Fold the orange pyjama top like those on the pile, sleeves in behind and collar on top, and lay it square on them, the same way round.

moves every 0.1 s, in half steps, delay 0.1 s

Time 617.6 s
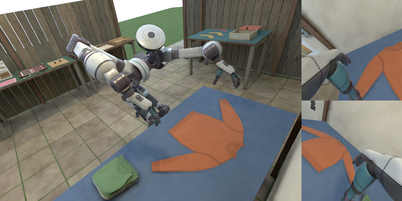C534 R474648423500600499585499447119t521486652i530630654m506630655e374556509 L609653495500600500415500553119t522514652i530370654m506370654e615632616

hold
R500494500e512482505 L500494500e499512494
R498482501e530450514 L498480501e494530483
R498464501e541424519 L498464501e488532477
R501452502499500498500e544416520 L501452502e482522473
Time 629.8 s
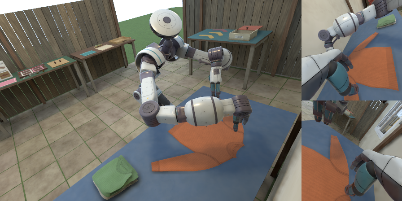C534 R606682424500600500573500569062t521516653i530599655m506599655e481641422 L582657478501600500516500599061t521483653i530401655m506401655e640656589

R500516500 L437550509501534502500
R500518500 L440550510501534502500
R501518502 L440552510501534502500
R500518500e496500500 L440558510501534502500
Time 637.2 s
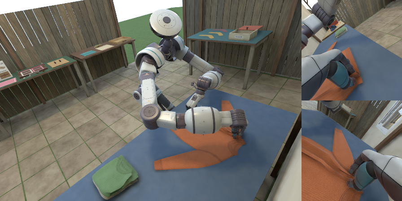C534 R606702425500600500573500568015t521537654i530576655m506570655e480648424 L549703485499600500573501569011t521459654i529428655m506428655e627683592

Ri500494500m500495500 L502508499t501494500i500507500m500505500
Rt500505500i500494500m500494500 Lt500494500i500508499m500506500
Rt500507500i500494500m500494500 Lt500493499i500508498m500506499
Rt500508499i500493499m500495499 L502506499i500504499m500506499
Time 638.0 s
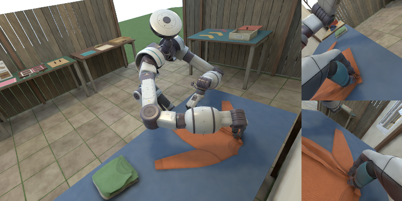C534 R606702425500600500573500568002t521541654i530565655m505563655e480648424 L549703485500600500573500569000t521455654i530435656m506435655e627683592

Rt504536487i499482491m501489494
hold
Rm501488494 L502506499
hold
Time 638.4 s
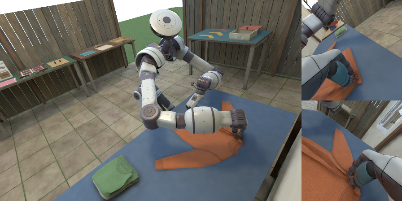C534 R606702425500600500573500568000t522544655i534564655m505563655e480648424 L549703485500600500573500569000t520455654i528435655m506436654e627683592

hold
hold
hold
hold
L502508499
hold
L502506499
hold
hold
hold
hold
L502508499
hold
L502506499
hold
hold
hold
L502508499
hold
L502506499
hold
hold
hold
hold
L502508499
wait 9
R502502499 L502500499
R502494499 L502492499
R502482499 L500480500
R500468500 L500466500499500498500
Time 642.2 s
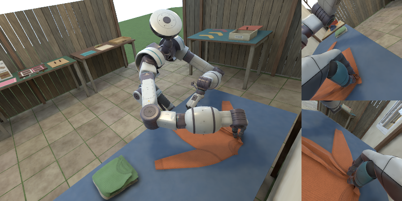C534 R606702425500600500573500568000t522544655i534564655m505563656e480648423 L549703485500600500573500569000t520455654i527435655m506436655e627682591

R500456500 L501456502
R501452502 L499452503
R503452501 L501450502
R503452501500498500500 L504450503
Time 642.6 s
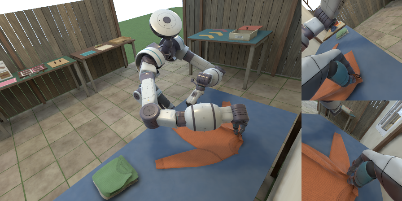C534 R606693425500600500573500568000t522544655i534564654m505563656e481645423 L549694485501600500573500569000t520455654i527435655m506436655e629678589

R502450504 L503450505
R504450507499500498500e502478495 L503450505
R504450507496500497500 L504452507499502498500
R505450509496500497500 L504452507
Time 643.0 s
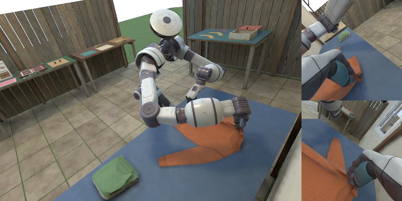C534 R607683425501600499573500569000t522544655i534564654m505563656e481642422 L550683486501600500573500569000t520455654i527435655m506436655e631673586

R504452512 L504450512499500498500
R505452513499500498500 L505452513
R505452513496500497500 L505452515499500498500
R507452514496500497500 L505452515499500498500
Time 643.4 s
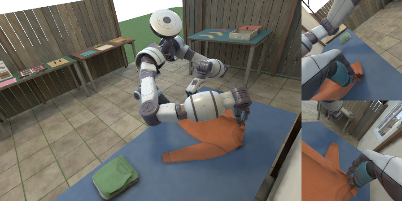C534 R608672428502600497573500569000t522544655i534564654m505563656e482638421 L551673488502600498573500568000t520455654i527435655m506436655e633667584

R506452517498500496500e507480496 L506452517
R507452519498500496500 L507450519499500498500
R508452521496500497500 L508452521
R509454522 L508454521499500498500
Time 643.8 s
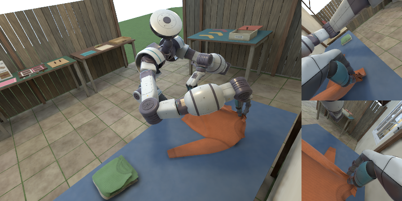C534 R609662431505600495573500568000t522544655i534564654m505563656e483635421 L553662491503600497573500568000t520455654i527435655m506436655e636662584

R508456521499500498500 L508460521
R507464519499500498500 L507466519
R506474512 L505474513500500500500
R505482509499498498500 L502484508
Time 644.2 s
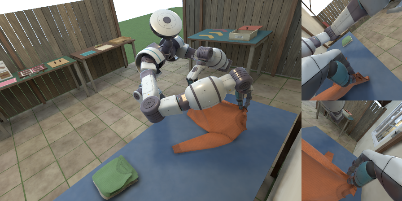C534 R611653435506600493573500568000t522544655i534564654m505563656e485632420 L554653496504600497573500568000t520455654i527435655m506436655e638656584

R502492504 L502492504
hold
hold
hold
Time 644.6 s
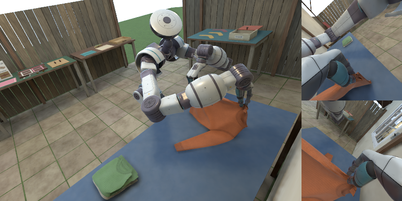C534 R612650437507600493572500569000t522544655i534564654m505563656e486632420 L555651497504600496573500568000t520455654i527435655m506436655e639655585

hold
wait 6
R502494504 L502494504
R503488505497500499500 L503488505
R507482510 L506482508499500498500
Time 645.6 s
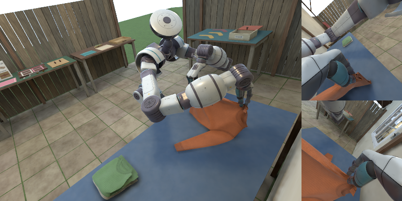C534 R612650437507600493572500569000t522544655i534564654m505563656e486632420 L555651497504600497573499568000t520455654i527435655m506436655e639655585

R510476511 L508476512
R512468514499500498500e515480499 L513468516
R515462517498500496500e515480499 L516462519497500499500
R518454522496500497500 L518456522
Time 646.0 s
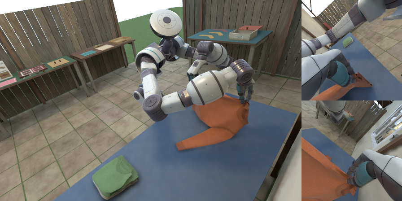C534 R614645439508599492572500569000t522544655i534564654m505563656e489629420 L557646499505600496573499568000t520455654i527435655m506436655e640652585

R520450526496500497500 L519452524
R523448527496502497500 L523448527499498498500
R523450528495500496500 L523450527
R523450528495500496500 L523450527499500498500
